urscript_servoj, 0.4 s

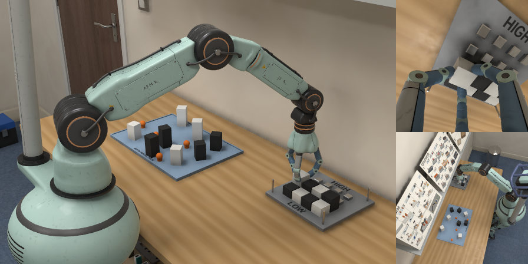R joints 17 57 68 1 51 75, 599 -191 73, -1 0 -100, -5 -100 0, 35, tips 0 -22 145, 24 13 146, -23 13 146. Torso joints 315. Base. Camera -468 -1102 897, 54 72 -44, 79 -61 -3
servoj([0.3017, 0.9881, 1.1847, 0.0255, 0.8962, 1.3059])
rq_move(193)
set_thumb([0.000, -0.022, 0.145])
set_index([0.024, 0.013, 0.146])
set_middle([-0.023, 0.013, 0.146])
set_torso([0.315])
set_base([0.000, 0.000, 0.0000])

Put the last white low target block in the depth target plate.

servoj([0.3008, 1.0131, 1.1809, 0.0263, 0.8717, 1.3060])
rq_move(219)
set_thumb([0.000, -0.010, 0.139])
set_index([0.003, 0.005, 0.136])
set_middle([-0.002, 0.005, 0.135])
